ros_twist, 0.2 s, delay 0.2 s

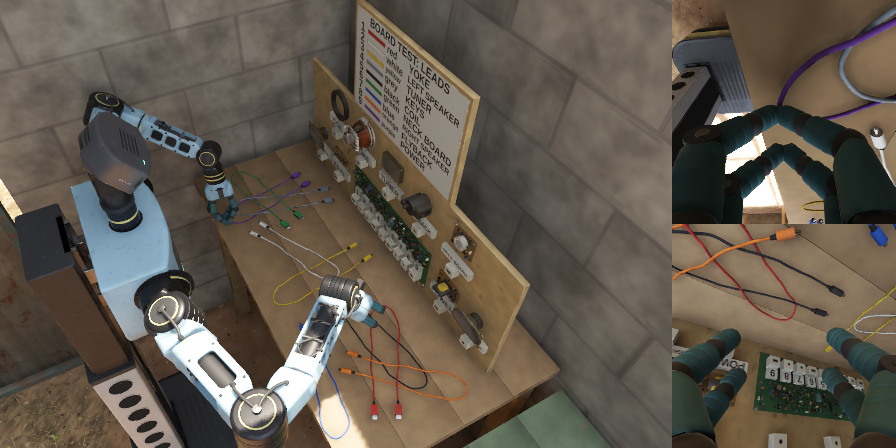R 473 -272 197, 40 23 -88, -50 86 0, 66, tips 18 -41 131, 19 41 131, -19 41 131, -19 -41 131. L 317 305 39, -3 -32 -95, 100 -9 0, 0, tips 19 1 128, 19 -10 129, -19 -5 130, -19 5 131. Base. Camera 85 -881 1318, 31 59 -75, 88 -47 0

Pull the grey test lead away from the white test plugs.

right_twist: {linear: {x: 0.000, y: 0.000, z: 0.000}, angular: {x: 0.00, y: 0.00, z: 0.00}}
right_gripper: {position: 0.066}
right_thumb: {thumb_x: 0.000, thumb_y: 0.000, thumb_z: 0.000}
right_index: {index_x: 0.000, index_y: 0.000, index_z: 0.000}
right_middle: {middle_x: 0.000, middle_y: 0.000, middle_z: 0.000}
right_ring: {ring_x: 0.000, ring_y: 0.000, ring_z: 0.000}
left_twist: {linear: {x: 0.000, y: 0.000, z: 0.000}, angular: {x: 0.00, y: 0.00, z: 0.00}}
left_gripper: {position: 0.000}
left_thumb: {thumb_x: 0.000, thumb_y: -0.038, thumb_z: -0.025}
left_index: {index_x: 0.000, index_y: 0.053, index_z: -0.042}
left_middle: {middle_x: 0.000, middle_y: 0.053, middle_z: -0.047}
left_ring: {ring_x: 0.000, ring_y: -0.050, ring_z: -0.049}
cmd_vel: {linear: {x: 0.000, y: 0.000}, angular: {z: 0.00}}
